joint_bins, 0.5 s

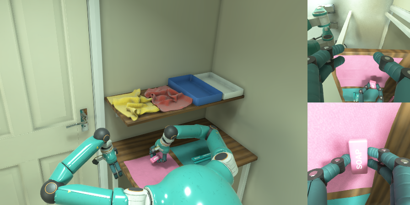R joints 101 56 -47 131 73 -103 75, 466 -85 50, 38 11 -92, 89 24 39, 26, tips 0 -21 145, 12 21 147, -12 21 146. L joints 95 85 -29 128 -64 96 70, 392 195 123, 1 -26 -97, 100 -4 2, 49, tips 0 34 145, 12 -32 147, -12 -32 147. Torso joints 309. Base. Camera -629 612 1069, 76 -46 -46, -50 -86 4

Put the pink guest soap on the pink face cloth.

180 93 74 101 179 138 221 22 128 128 128 128 128 128 128 128 128 126 128 127 128 127 127 127 100 128 128 128 128 128 128 128 128 128 130 128 128 128
